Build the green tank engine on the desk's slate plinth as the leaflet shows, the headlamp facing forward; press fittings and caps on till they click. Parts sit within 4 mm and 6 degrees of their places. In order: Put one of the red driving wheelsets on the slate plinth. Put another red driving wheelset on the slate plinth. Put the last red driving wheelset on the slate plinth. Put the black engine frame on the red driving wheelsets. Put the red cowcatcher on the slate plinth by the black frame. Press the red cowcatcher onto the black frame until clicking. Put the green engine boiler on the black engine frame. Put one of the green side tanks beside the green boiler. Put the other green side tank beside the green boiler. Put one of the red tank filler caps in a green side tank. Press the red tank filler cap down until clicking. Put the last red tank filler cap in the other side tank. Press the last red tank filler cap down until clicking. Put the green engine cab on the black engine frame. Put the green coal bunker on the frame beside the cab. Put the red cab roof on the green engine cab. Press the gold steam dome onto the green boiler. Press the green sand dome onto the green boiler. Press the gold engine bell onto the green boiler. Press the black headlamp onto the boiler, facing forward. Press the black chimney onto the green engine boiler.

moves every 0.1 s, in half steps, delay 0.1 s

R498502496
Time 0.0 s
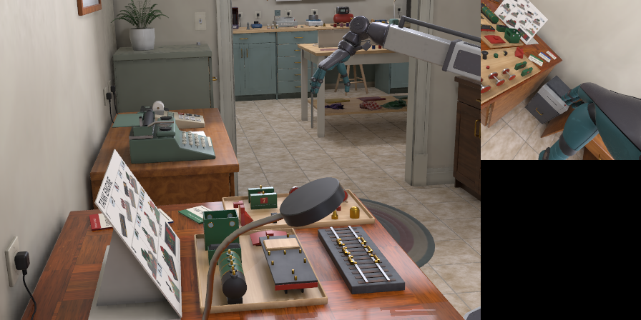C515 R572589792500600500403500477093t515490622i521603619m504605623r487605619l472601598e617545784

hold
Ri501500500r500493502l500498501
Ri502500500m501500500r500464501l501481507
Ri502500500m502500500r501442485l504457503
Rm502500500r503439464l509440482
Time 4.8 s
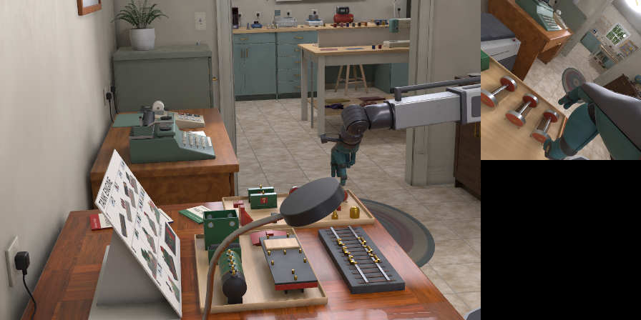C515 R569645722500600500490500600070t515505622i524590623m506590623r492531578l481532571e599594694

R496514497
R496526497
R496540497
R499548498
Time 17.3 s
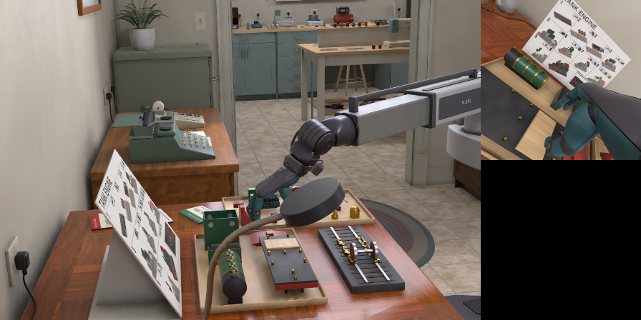C515 R513639613501600501400501491063t515509622i524586623m506586623r492532578l482532570e558590630

R521506556500524500500t500497500m500503500
R525508572500530500500
R530508581502534499500
R530508586502536499500
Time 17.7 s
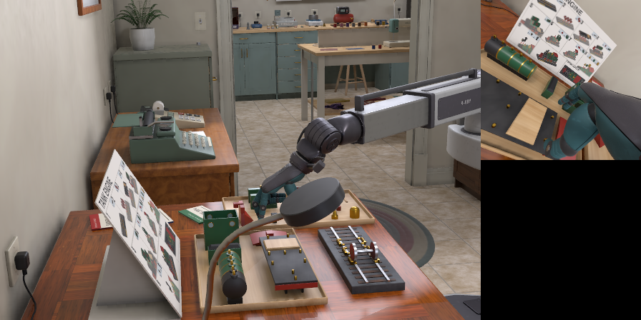C515 R516639622501600500400501504069t515506622i524590623m506590623r492532578l482532570e564590637

R530508588502538499500
R530510586502538499500
R531510585502538499500
R531508585502538499500
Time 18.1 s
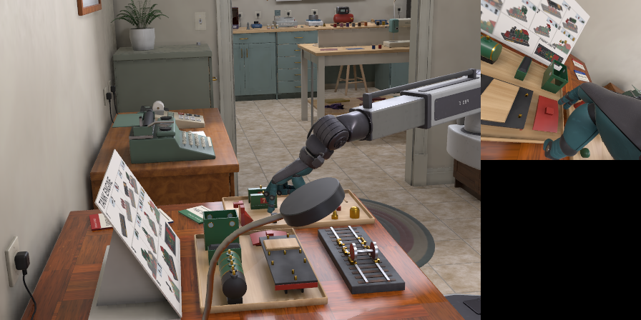C515 R524640643500600499406501534069t515505622i524590623m506590623r492532578l482532570e571591648

R530508588502538499500
R530510588502536499500
R530508586502536499500
R530508586502538499500
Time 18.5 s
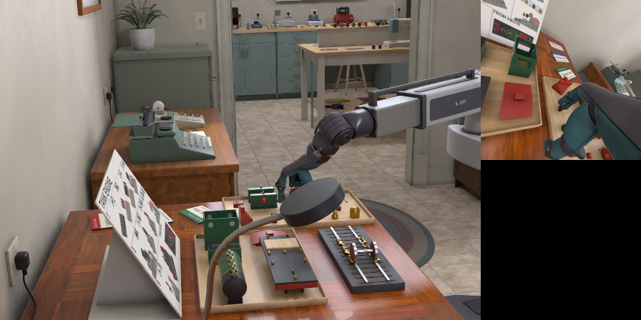C515 R531641662500600499418500558069t515505622i524590623m506590623r492532578l482532570e576591658

R531508585502538499500
R532508587504538498500
R530508586504538498500
R530508586502536499500
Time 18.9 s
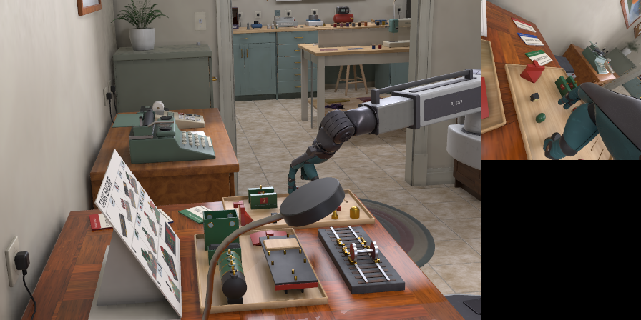C515 R538642680500600499437500578069t515505622i524590623m506590623r492532578l482532570e579592669

R530508586502536499500
R530508588501538497500
R531510585501538497500
R530510583502536499500
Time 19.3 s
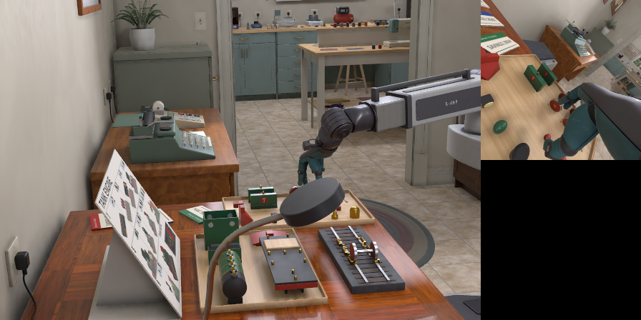C515 R545643699500600499460501592069t515505622i524590623m506590623r492532578l482532570e581592682

R526510574502532499500
R523512564502528499500
R516518546502522499500
R510520529502514499500
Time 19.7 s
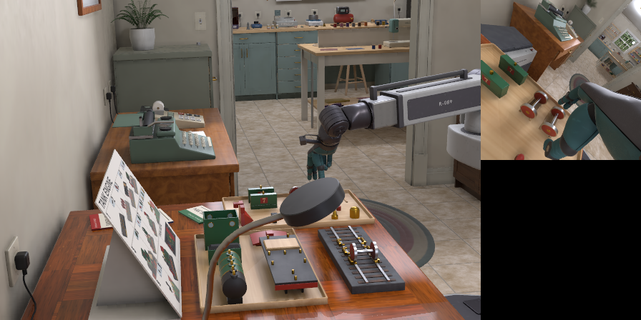C515 R551644716500600499483501599069t515505622i524590623m506590623r492532578l482532570e582593693

R503514514
R499506503502502499500
hold
hold
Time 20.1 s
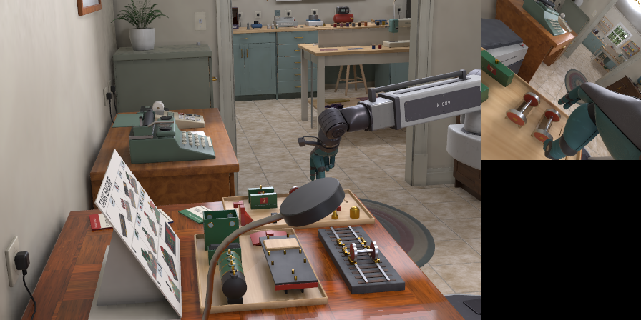C515 R553647720500600500490500599069t515505622i524590623m506590623r492532578l482532570e582595696

R499514498
R499526498
R496534497
R496536497
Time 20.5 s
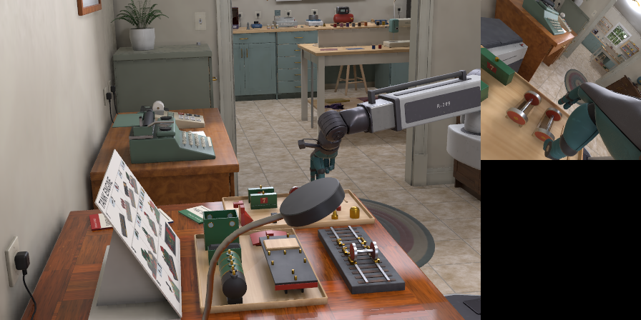C515 R553649720500600500490500599069t515505622i524590623m506590623r492532578l482532570e582597696

R499532498
R499524498
R499516498
R499510498
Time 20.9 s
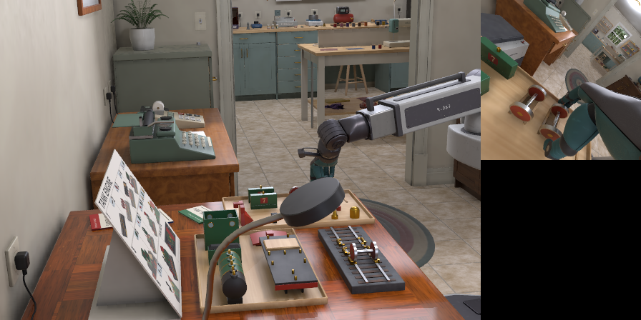C515 R553655720500600500490500599069t515505622i524590623m506590623r492532578l482532570e581602696

hold
hold
R498504496t500503500i500499500m500499500
Rt500506500i500496500m500495500
Rt500509500i500493500m500492500
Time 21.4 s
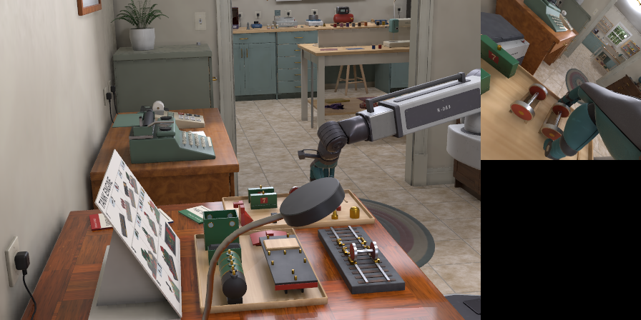C515 R553656720500600500490500599068t515507622i524589623m506589623r492532578l482532570e581603696

Rt500510500i500490500m500489500
Rt500508500i500489500m500489500
Rt500503500i500494500m500500499
Rt500499499i499499500m500499499r500499499
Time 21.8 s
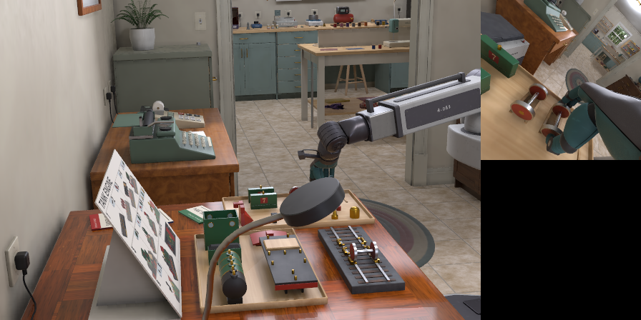C515 R553656720500600500490500599052t515513623i524580623m507580624r492532578l482532570e581603696

Rt501506499i499497500m500496499r500499496l501500497
Rt501512498i499494500m500492499l501499496
R499504498502500499500r500499496l502499496
R499500498t501515497i500490499m499490498r500499496l502499496
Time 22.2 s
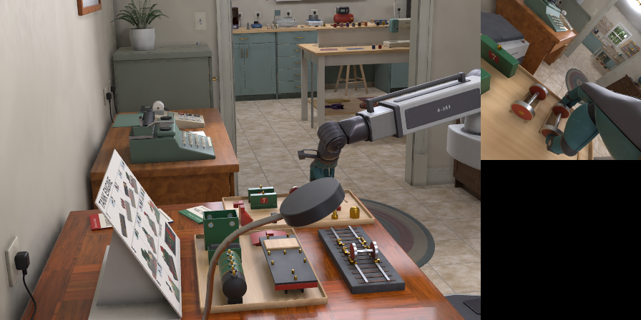C515 R553656720500600500490500599051t515513622i524580623m507579623r492531575l483531567e581603696

R499488498r500499496l502500496
R499476498r500499496l501499496
R497472499i499492500r500499496l501499496
R497474499r500499496
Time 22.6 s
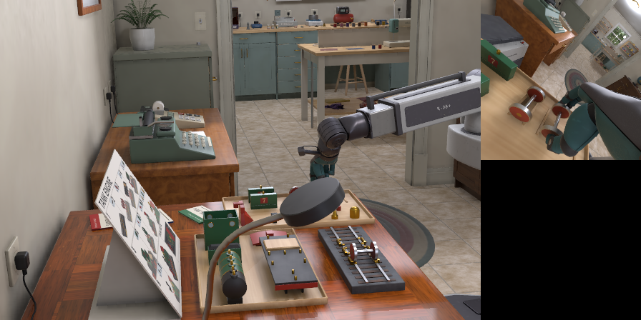C515 R553652720500600501490499599050t515513622i524579623m506579623r492530572l484530562e581601696

R499484498r500499496l500500498
Ri499491499r500499496l500501498
hold
Rr500500496l500501499
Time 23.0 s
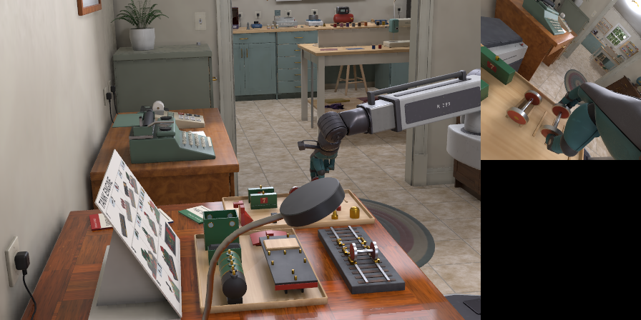C515 R553649720500600501490499599050t515514622i524579623m506579623r492528568l484530558e581597696

R498500496
R498482496
R499462494500498500500t500514498r500500497l500500499
R501456479500492500500
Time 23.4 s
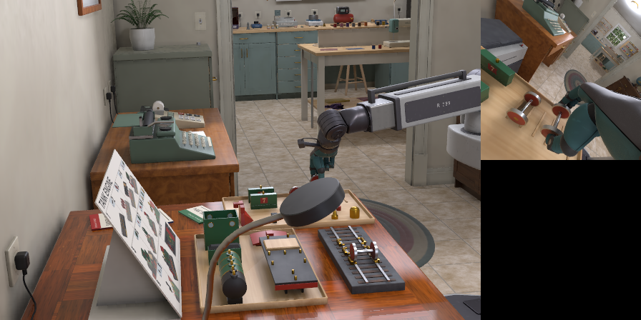C515 R553646720500600501490499599050t515514622i523579623m506579623r492529565l483531557e581596696

R503464461500486500500
R504478440500476500500
R505492421499468498500
R507498411499464498500
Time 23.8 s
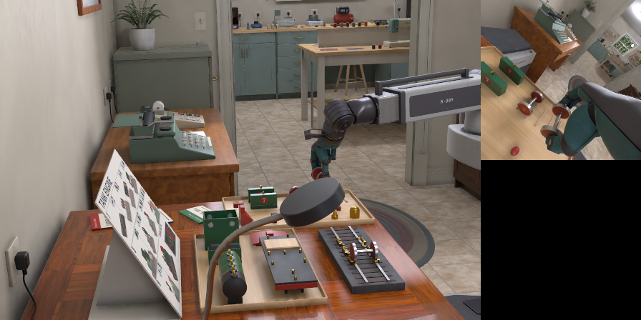C515 R553639712500600501479499598050t515513622i523578623m506578623r492528564l483531556e585589690

R508498409500462500500
R508498409500462500500
R507498407497462499500
R507500407497462499500
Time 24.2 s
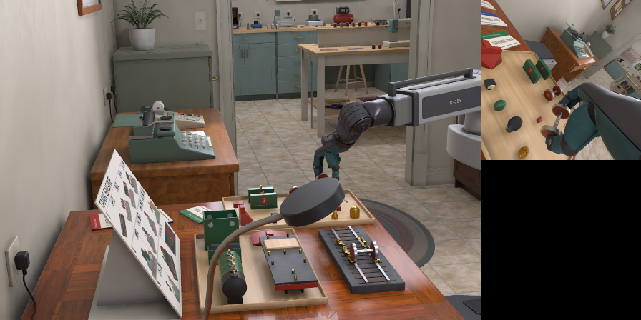C515 R555638694500600502454499589050t515513622i523578623m506578623r492528564l483531556e592589678

R507500407498462501500t499515497m500492499l501500501
R507498407498462501500
R507498407497462499500
R507498407499460498500
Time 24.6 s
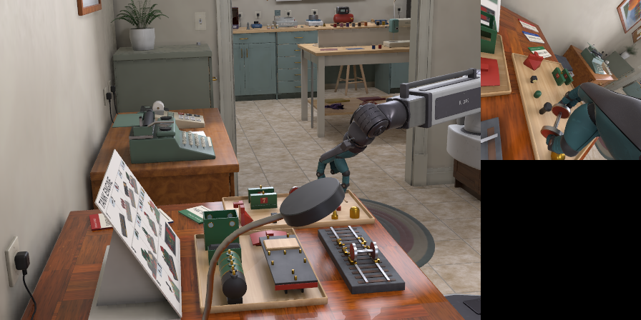C515 R557637672500600501428499570050t514513622i523578623m506579623r492528564l483531556e598588666

R507498407499460498500
R508498409498462501500
R508498409498462501500
R507500407497462499500t502515498m500491498
